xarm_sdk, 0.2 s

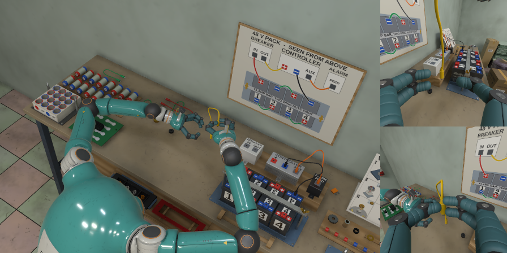R 578 -41 387, 55 80 -23, 82 -57 -1, 3, tips 0 -12 131, 12 7 131, -12 10 132. L 596 60 238, 54 -80 -25, -83 -56 0, 42, tips 0 30 129, 12 -29 131, -12 -29 130. Base. Camera -347 -782 1603, 49 48 -73, 74 -68 5
right.set_servo_cartesian([578.4, -41.2, 387.5, -176.3, -76.8, 51.7])
right.set_gripper_position(21)
right.move_thumb(0.0, -12.0, 131.0)
right.move_index(11.5, 6.8, 131.3)
right.move_middle(-11.5, 9.7, 131.9)
left.set_servo_cartesian([595.8, 60.4, 238.5, -178.9, -75.7, -57.0])
left.set_gripper_position(286)
left.move_thumb(0.0, 30.4, 129.4)
left.move_index(11.5, -29.2, 130.7)
left.move_middle(-11.5, -29.1, 130.4)
base.move(0.0, 0.0, 0.0)

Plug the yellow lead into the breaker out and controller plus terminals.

right.set_servo_cartesian([578.4, -41.5, 387.2, -176.7, -76.8, 52.1])
right.set_gripper_position(0)
right.move_thumb(0.0, 12.8, 109.8)
right.move_index(11.5, -13.0, 116.3)
right.move_middle(-11.5, -13.3, 116.0)
left.set_servo_cartesian([595.7, 60.2, 238.4, -179.0, -75.7, -56.9])
left.set_gripper_position(285)
left.move_thumb(0.0, 30.3, 129.4)
left.move_index(11.5, -29.3, 130.6)
left.move_middle(-11.5, -29.2, 130.3)
base.move(0.1, -0.1, 0.0)
